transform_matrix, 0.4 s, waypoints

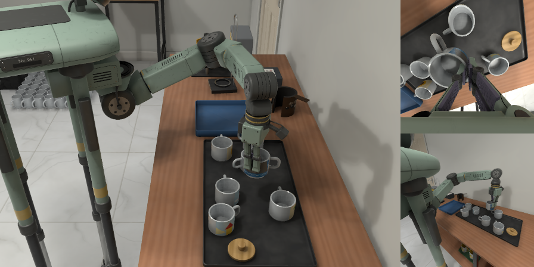R 492 -432 974, 0 -1 -100, -78 -62 0, 4. Base. Camera -27 -1161 1674, 36 74 -56, 90 -43 1
matrix: 0.622 -0.783 0.005 0.492 -0.783 -0.622 -0.007 -0.432 0.008 0.000 -1.000 0.974; gripper: 0.004
base: 0.000 0.000 0.000

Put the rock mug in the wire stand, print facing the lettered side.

matrix: 0.403 -0.915 0.003 0.529 -0.915 -0.403 -0.003 -0.286 0.004 -0.001 -1.000 0.974; gripper: 0.000
